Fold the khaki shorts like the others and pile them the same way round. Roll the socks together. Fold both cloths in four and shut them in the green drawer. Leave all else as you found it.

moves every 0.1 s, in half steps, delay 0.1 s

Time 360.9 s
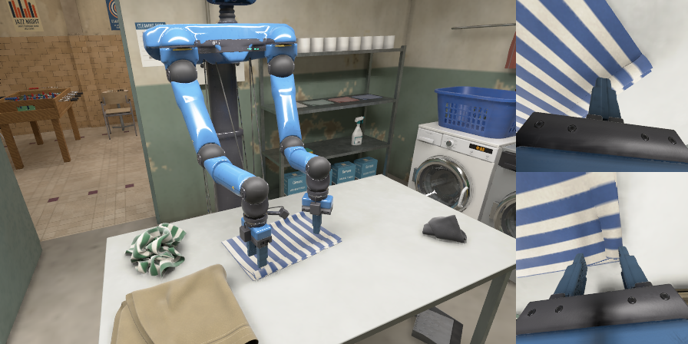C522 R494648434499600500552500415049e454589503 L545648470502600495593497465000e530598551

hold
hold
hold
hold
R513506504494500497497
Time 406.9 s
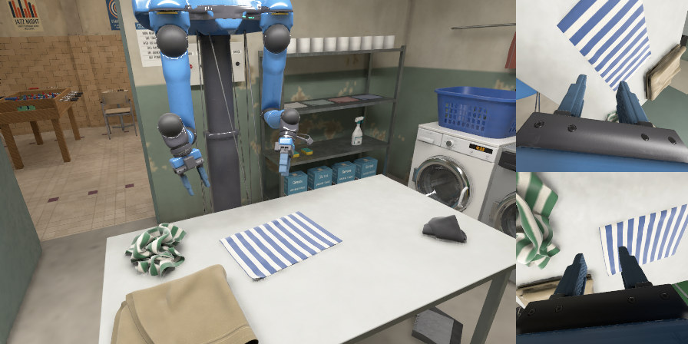C522 R445610477530595494581478554050e417584554 L518615519485582445479443421047e509578628

B493464500
B493460500
B493457499
R498500500 B492455499
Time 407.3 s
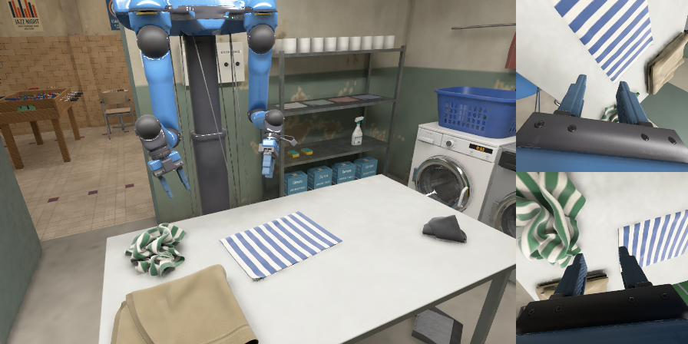C522 R428610473531595494581477554050e402584550 L501615514485582445479443420047e493578624

B491452500
B491450500
B491449500
B491449500
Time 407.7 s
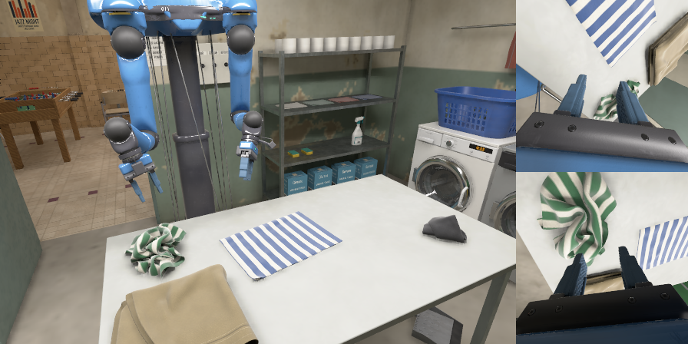C522 R406610467531595494581477554050e381584545 L479615509485582445479443421047e473578619

B492450500
B492452499
B492455499
B492457500
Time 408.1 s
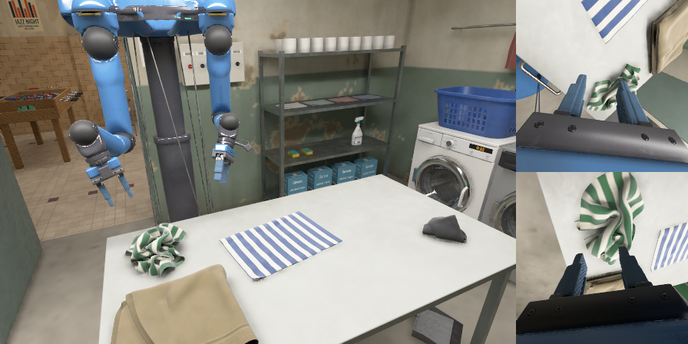C522 R384610462531595494581477554050e359584540 L457615503485582445479443420047e451578613

B493460500
B494465500
B495470500
B495475500
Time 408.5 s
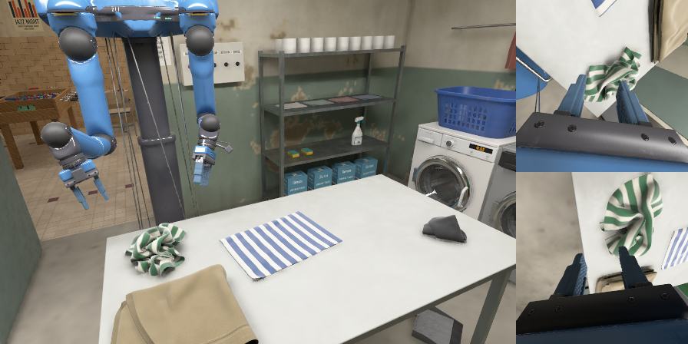C522 R367610458531595494581477554050e341584535 L440615499486582445479443421047e433578609

B496480500
B498486500
B499492500
hold
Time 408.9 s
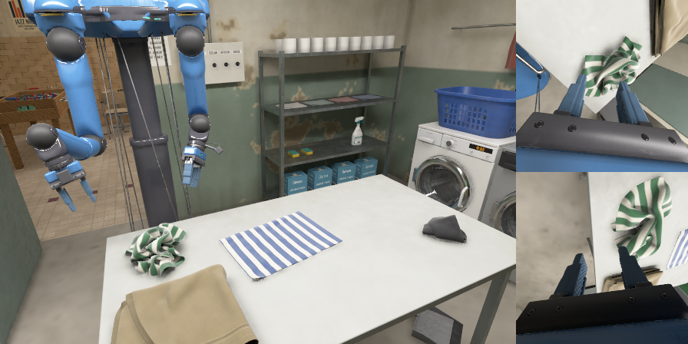C522 R359610456531595494581477554050e332584533 L432615497486582445479443421047e424578607

hold
hold
hold
hold
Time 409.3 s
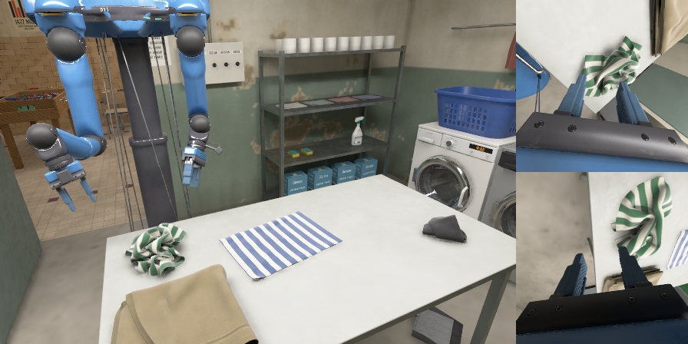C522 R359610456530595494581477554050e331584533 L433615497485582445479443421047e423578607

hold
R496504499494486497500 L497510495507510495500
R498506498489474494500 L496522489516522491497
R498508498489470492500 L495528483518526489500
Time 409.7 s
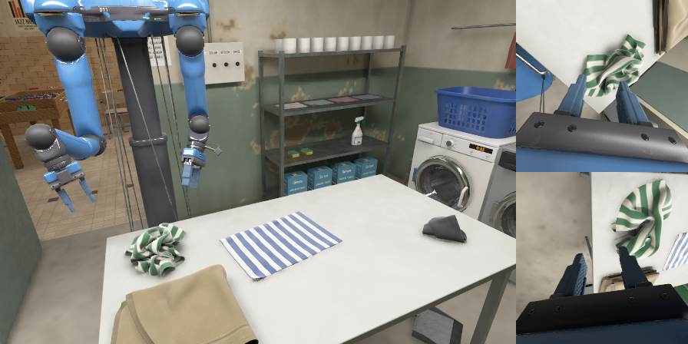C522 R359610456533594493576478561050e331584533 L432616497484585449473447420047e424579605

R497510495489468492500 L495532481518526491500
R493512495487468492500 L494534479518524491500
R491512496487470492500 L494536479518524489500
R492514497487470492500 L491536480518526489500
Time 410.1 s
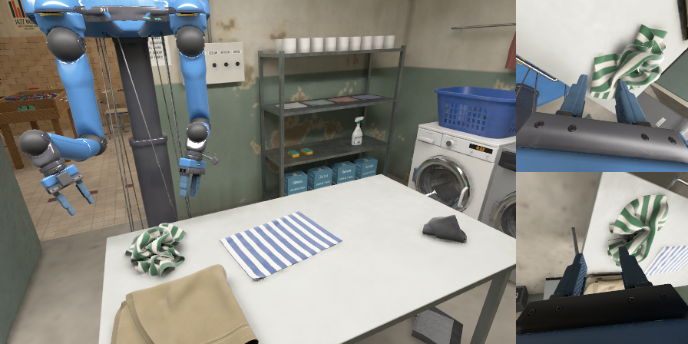C522 R358613455540591494558480579050e331584535 L431624492483592465454461420044e427582593

R492514497487468492500 L491536480518526489500
R492514499489468492500 L495538481518524489500
R492512497489470492500 L495538483518524491497
R494514497487470494500 L494536487514524490500
